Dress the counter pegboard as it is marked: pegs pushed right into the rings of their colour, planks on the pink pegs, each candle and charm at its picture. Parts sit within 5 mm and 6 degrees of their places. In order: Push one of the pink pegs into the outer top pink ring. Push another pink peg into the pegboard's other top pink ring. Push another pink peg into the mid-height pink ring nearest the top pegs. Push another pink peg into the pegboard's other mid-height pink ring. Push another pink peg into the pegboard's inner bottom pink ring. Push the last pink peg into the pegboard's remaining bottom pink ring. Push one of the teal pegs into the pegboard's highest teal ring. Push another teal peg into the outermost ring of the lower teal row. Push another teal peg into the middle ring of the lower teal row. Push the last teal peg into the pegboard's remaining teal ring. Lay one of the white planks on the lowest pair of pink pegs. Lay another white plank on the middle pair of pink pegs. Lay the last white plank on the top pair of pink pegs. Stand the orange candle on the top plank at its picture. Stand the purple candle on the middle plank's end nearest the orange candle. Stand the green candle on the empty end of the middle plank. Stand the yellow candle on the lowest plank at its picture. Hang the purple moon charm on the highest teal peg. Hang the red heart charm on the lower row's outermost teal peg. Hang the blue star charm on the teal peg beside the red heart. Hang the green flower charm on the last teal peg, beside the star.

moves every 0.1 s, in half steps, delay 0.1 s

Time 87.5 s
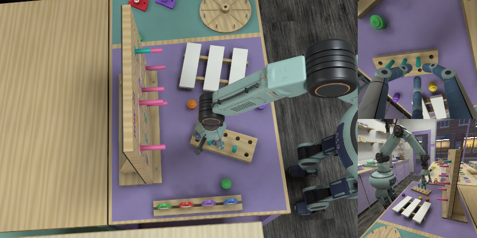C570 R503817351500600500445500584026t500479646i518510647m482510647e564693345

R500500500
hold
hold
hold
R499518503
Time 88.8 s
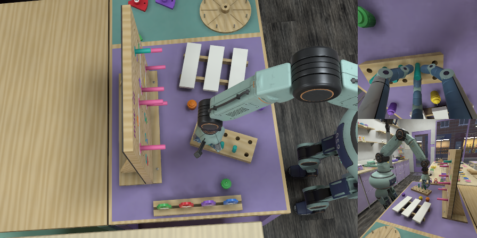C570 R503828351501600500445500584016t500483645i513508645m486508645e558700346

Rt500510495i487492492m512493493
Rt500520489i475485482m524486483
Rt500521488i474485480m525485481
hold
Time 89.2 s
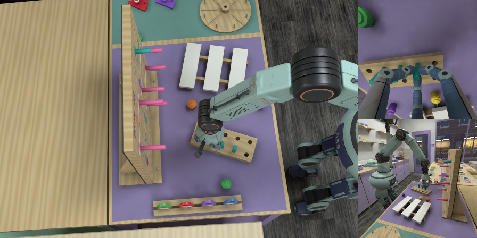C570 R503829351500600500445500584008t500486644i510505644m490506643e558700346

hold
hold
R500484500
R500466500
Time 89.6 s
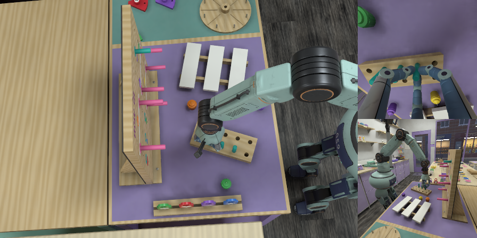C570 R503828351501600500445500584007t500486644i509505643m490506643e558700346

R500450500
R500440500501500502500
R496440495501498517500
R490446492502492532500
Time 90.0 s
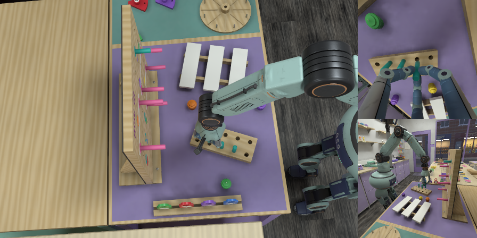C570 R502817351498600500445499584007t500486644i509505643m491506643e563694346

R480456485504486542500
R470468478505484548500
R466476474506484550500
R468482473506484550500
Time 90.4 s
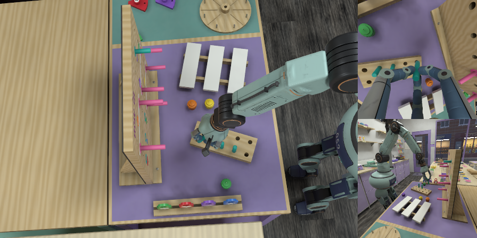C570 R495807347461592502441474576007t500486644i509505643m490506643e574682343

R469488470508482551500
R468490469508484551500
R470490468511484552500
R472490467511484552500
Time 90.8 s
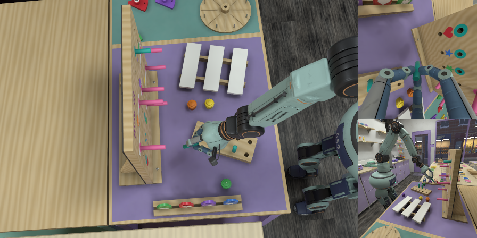C570 R488804340430571501447447566007t500486644i509505643m490506643e572683340

R472492469511486552500
R472492469511488552500
R471492471511490552500
R470492474512492554500
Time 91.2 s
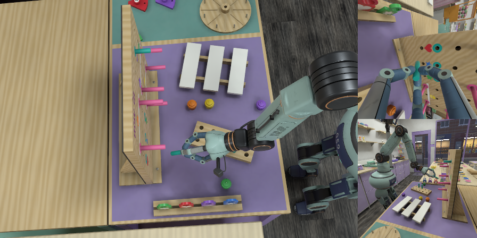C570 R482802334410544498463427557007t500486644i509505643m490506643e566690337

R466492478510494550500
R464496484508496547500
R466498489507498539500
R471500494504500527500
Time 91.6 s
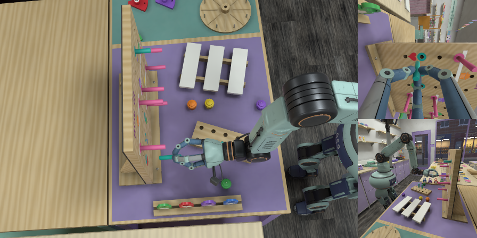C570 R473799330400507497492413549007t500486644i509505643m490506643e553710333

R479500498500500515500
R489502501
hold
hold
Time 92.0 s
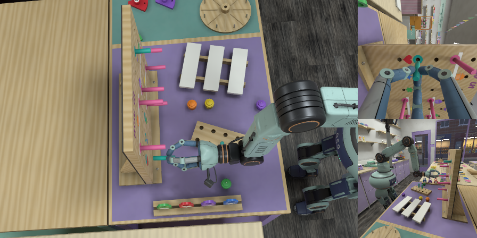C570 R470799330400501497498413549007t500486644i509505643m490506643e551714333

R500500500
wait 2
R491498500500498496500
R482496499501496493500
R480496500t500521487i476486482m523485482
R482498499
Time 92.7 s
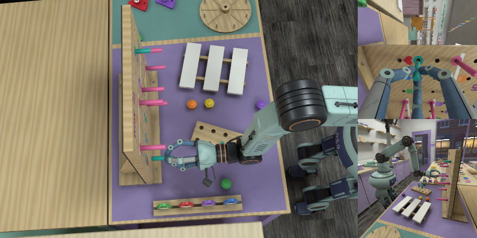C570 R469799329400503495495413549007t500486644i509505643m490506643e552713334

R484500499
R485500500
R487498500
R488500499
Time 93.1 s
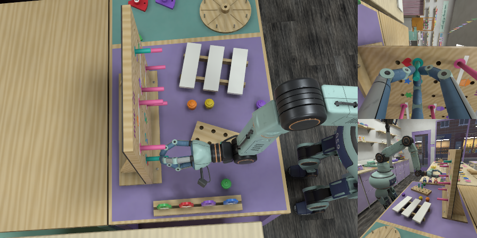C570 R465798329400504495494413549007t500487644i509505644m490505643e552713334

R491500500
hold
hold
R481500498
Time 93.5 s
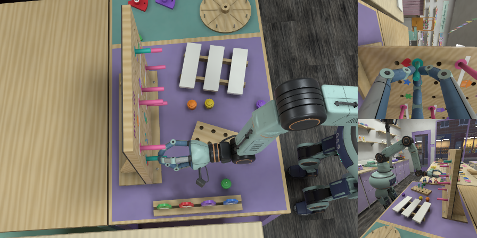C570 R464798329400504495494413549007t500487644i509505644m490505643e551713334

R471500498
R469500499
R472502497
R479502498
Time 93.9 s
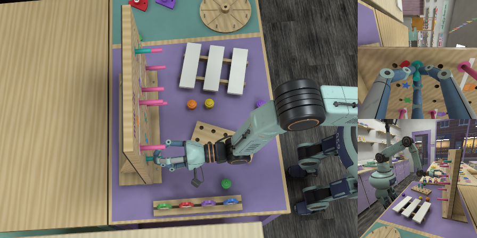C570 R459798329400504495494413549007t500487644i509505644m490505643e551715334

R484500499
hold
hold
R493500499
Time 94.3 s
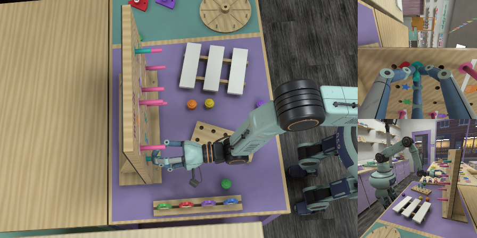C570 R459798329400504495494413549007t500487644i509505643m490505643e551715334

R497500499t500516491i481489487m518489488
R499502498t500506497i493496496m507496496
Rt500499500i501500500m499500500
Rt500497500i502501500m498501500
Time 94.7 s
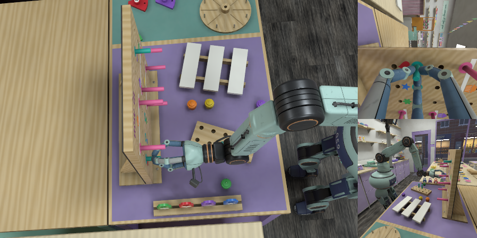C570 R459798329400504495494413549009t500486644i510506644m490506644e551715334

hold
hold
Rt500501500
R500500500t500501500
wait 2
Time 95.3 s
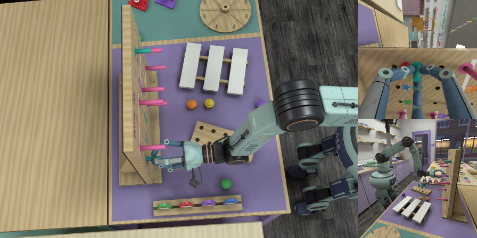C570 R459798329400504495494413549013t500485644i511507644m487507644e551715334

R525500502
R550500503498500496500m501499499
R561500507496500482500
R561500509496500467500
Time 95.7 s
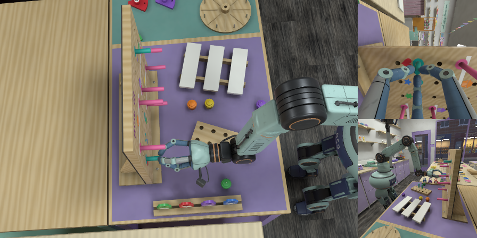C570 R466799329400507495492413549013t500485644i512507644m488507643e552713334

R557502513492502455500t500498501i504502501m497502502
R552506518490506450500t500496502i505503502m495503503
R549508521489508448500t500496502i506503502m495503503
R548510522489510448500t500497502m496502502
